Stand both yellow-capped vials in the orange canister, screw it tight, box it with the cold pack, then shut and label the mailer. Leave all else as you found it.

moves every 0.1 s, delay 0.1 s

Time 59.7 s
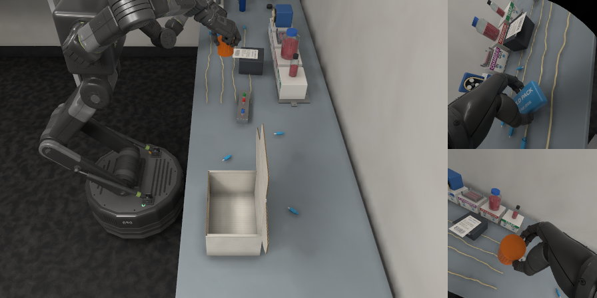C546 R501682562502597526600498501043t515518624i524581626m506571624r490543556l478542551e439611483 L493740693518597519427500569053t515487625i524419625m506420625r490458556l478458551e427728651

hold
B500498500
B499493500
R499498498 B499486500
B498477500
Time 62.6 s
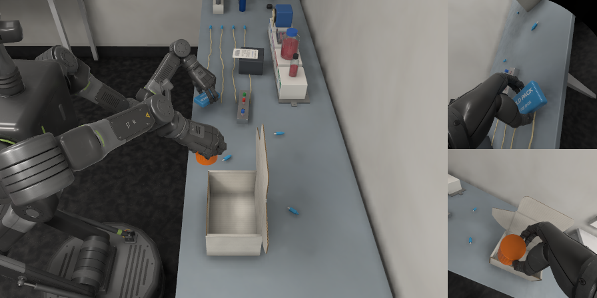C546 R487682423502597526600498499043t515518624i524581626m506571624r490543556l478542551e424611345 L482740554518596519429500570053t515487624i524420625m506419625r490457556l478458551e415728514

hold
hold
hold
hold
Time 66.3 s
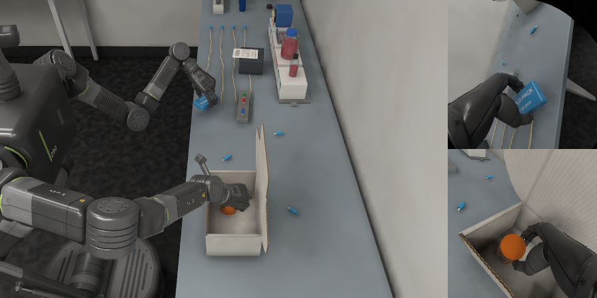C546 R506738421489597521594503535042t515518624i522580626m506570625r490543556l478542551e445655346 L482740551518597519429500570053t515487624i524419625m506419625r490457556l478458551e415728510

hold
hold
Rt501510498i499492499m500499499 L501490486500502500500e496501502
R499500499t500501500i500500501m500500501 L503480471500505500500e492502505
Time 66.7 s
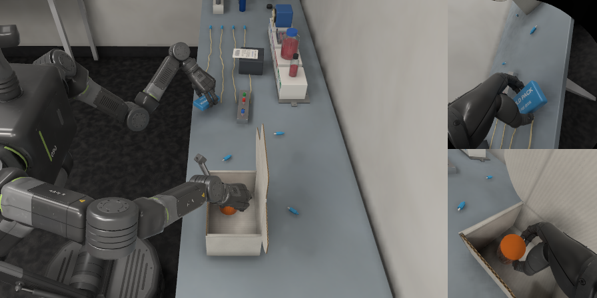C546 R506738421490597521594502535042t515518624i522580626m506570625r490543556l478542551e445655346 L482740550518597518429500570053t515487624i524420625m506420625r490457556l478458551e415728510

Rt500499500i500501500m500501500 L506472455500508500500e490502510
Rt500499500i500501500m500502500 L507468445500510500500e491501515
R499498499t500498500i500502500m500503500 L508469439500511500500e494497518
R499494499t500497500i500503500m500504500 L508470437500511500500e498493521
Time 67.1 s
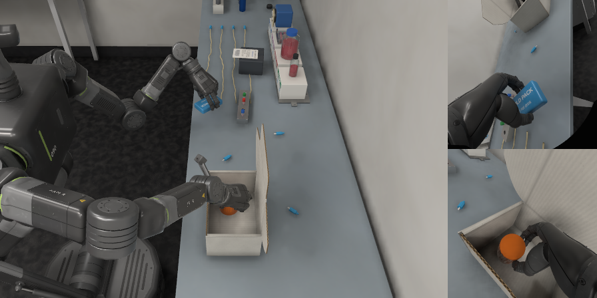C546 R506739421489597521594503535046t515516624i523582626m507572625r490543556l478542551e445655346 L485729532520596517437499578053t515487624i524419625m506419625r490457556l478458551e411729514

R499484500t500492500i500508500m500513500r500498504l501498502 L509473437499510500500e503488522
R499473500t500487500i501513499m500517500l500499503 L509474435499510499500e508484522
R499458500i501509499m500514500r500498507l500498506 L509477434499511499500e513479521
R499449499i501503500l500499504 L509480435499511500500e520479510
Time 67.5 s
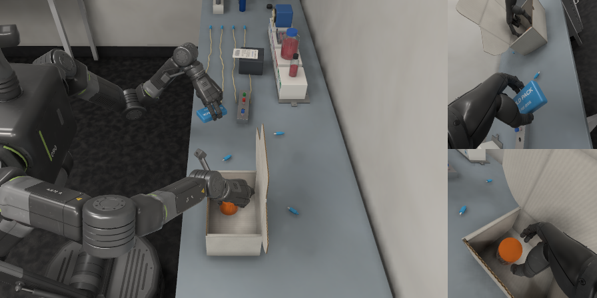C546 R506729421489597521594503535072t515504624i523594625m507589625r490541560l478540554e444650345 L489718503523596514451499587053t515487624i524419625m506419625r490457556l478458551e414722524

R499443500i500498500r500500504 L509483435499510500500e526485491
R498444497t500504500i500496500m500497500r500500503l501499503 L510484433499510500500e530490473
R495452487500501500500t500510500i500492500m500491500 L510487431499511499500
R493459475t500512500i500488500m500488500 L510488432499511499500
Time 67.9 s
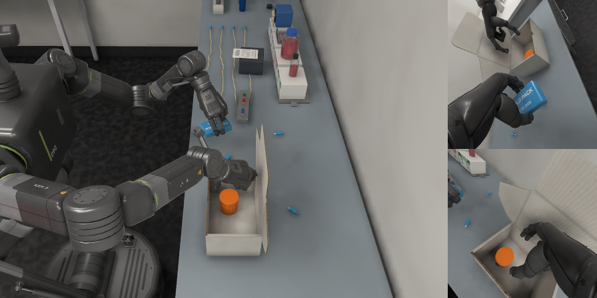C546 R506710421490597521594503535071t515504624i523591625m507589625r490541565l479539558e441642343 L493713480523597511462499593053t515487624i524419625m506419625r490457556l478458551e422718520

R491461465t500504500i500489500m500495500 L510491431499510500500
R491459460t500503500i500495500m500496500 L509493432500510500500e524486466
R493459457500501500500t500499500i501500500m500499500 L509496432500510499500e523479479
R496461456t501505500i500498500m500496500l500501500 L509498433499510499500e524471489
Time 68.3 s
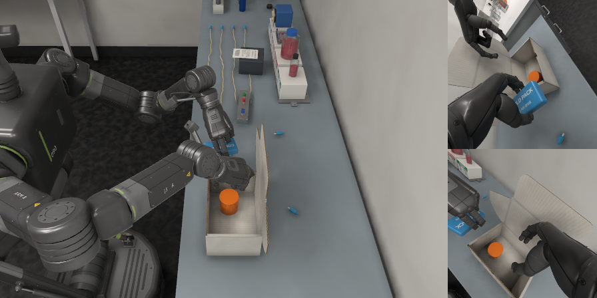C546 R503692404490597521594502533052t515512624i524580625m507580625r490541566l479539559e430635329 L498711448525597507478499598053t515487624i524419625m506419625r490457556l478458551e435711504

R500464455t500501500i500498500m500499500 L509500435499509499500e524468486
R504467453500499501500t500504500i500497500m500498500 L509503434499509500500e520474471
R506474459500498501500t500501500i500499500m500501500 L509505435499509500500
R506480467 L508506434499510500500
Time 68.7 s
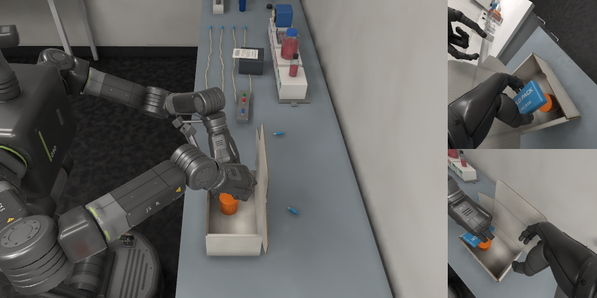C546 R504681388490597521594503533047t515515624i524578625m507578625r490541566l479539559e424635322 L502712425525597504489499599053t516487624i524419625m506419625r490457556l478458551e442702498

R503489482m500501500 L506505444499508499500
R500494494 L504504457499506499500e506481471
L503501479499503499500e505486488
L501499494e503492496
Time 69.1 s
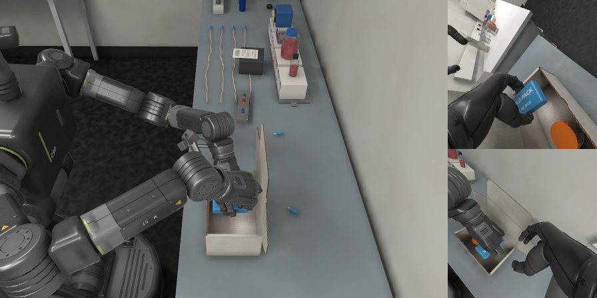C546 R505677381489597521594503534047t515516624i524578625m507579625r490541566l479539559e422636319 L505714403526597501500499600053t516487624i524419625m506419625r490457556l478458551e446693480

hold
L499498501
hold
hold
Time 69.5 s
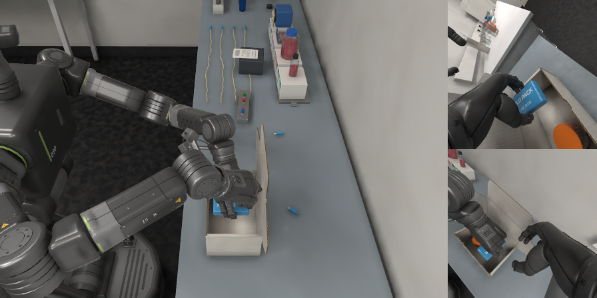C546 R505677381489597521594503534047t515516624i524578625m507579625r490541566l479539559e422636320 L505715403526597501500499600053t516487624i524419625m506419625r490457556l478458551e446693480

R499499501
R499498503 L499498503
hold
hold
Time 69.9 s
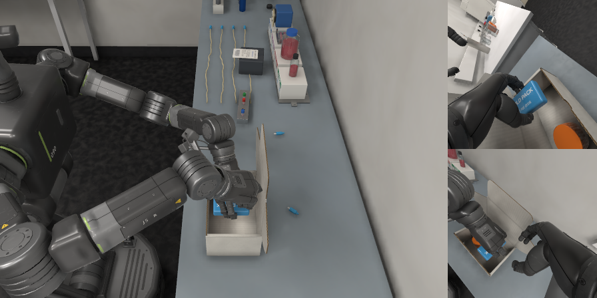C546 R505677381489597521594503534047t515516624i524578625m507579625r490541566l479539559e422636320 L505715403526597501500499600053t516487624i524419625m506419625r490457556l478458551e446693480

hold
R499499501
hold
L499503501
L499513501e501500504
L499527501501500500500e499505506
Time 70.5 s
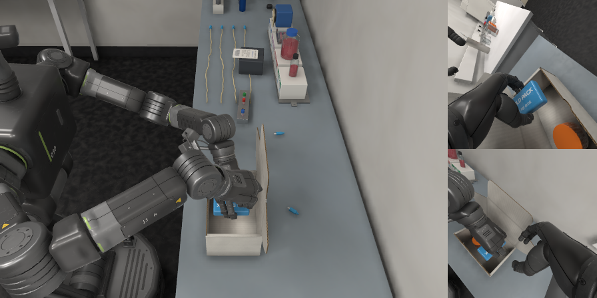C546 R505677381489597521594503534047t515516624i524578625m507579625r490541566l479539559e422636320 L505717403526597501500499600053t516487624i524419625m506419625r490457556l478458551e446693481

L500541501e495513503
L499550500
L499551501
L498544501
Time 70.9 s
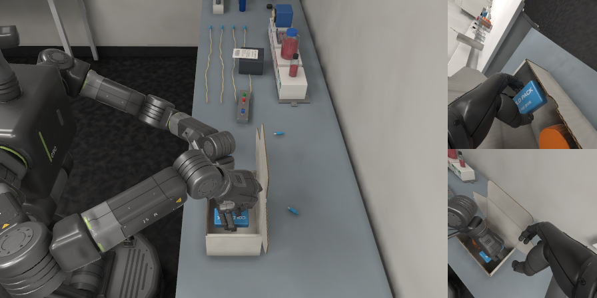C546 R505677381489597521594503534047t515516624i524578625m507579625r490541566l479539559e422636320 L505733403525597502500498600053t516487624i524419625m506419625r490457556l478458551e444698482

L498535501e495508500
L499524501e499501502
L500515502
L499508501
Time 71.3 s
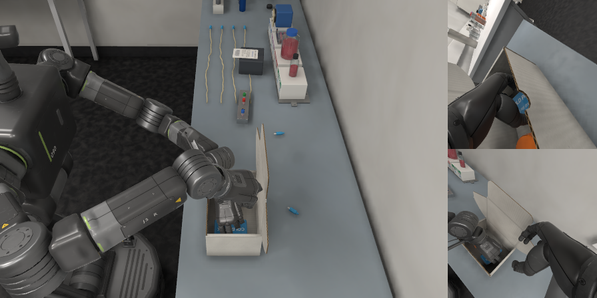C546 R505677381489597521594503534047t515516624i524578625m507579625r490541566l479539559e422636320 L505747403526597502500498600053t516487624i524419625m506419625r490457556l478458551e442702482

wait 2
Lt500481497m500508499
hold
Lt500486498i499507499m500506499
Lt500495500i500502500m500502500
Lt500501500i500499500m500499500
Lt500501500i500499500
Lt500501500i500498500m500498500
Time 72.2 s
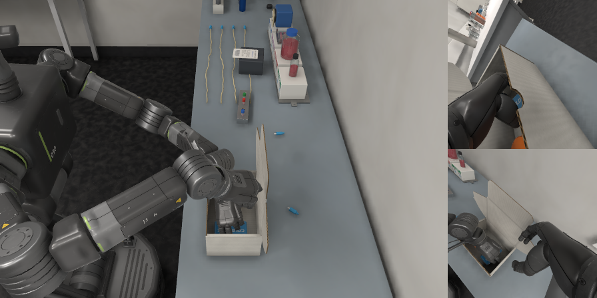C546 R505677381489597521594503534047t515516624i524578625m507579625r490541566l479539559e422636320 L505748403526597501500499600056t515489624i524418625m507418625r490457556l478458551e441703482

Lt500502500i500497500m500498500
Lt500505500i500494500m500495500r500501501l500501501
Lt500505500i500492500m500495500r500500503
Li500493500m500496500r500501504l500501504
Lt500501500r500502507l501503505
Ll501502506
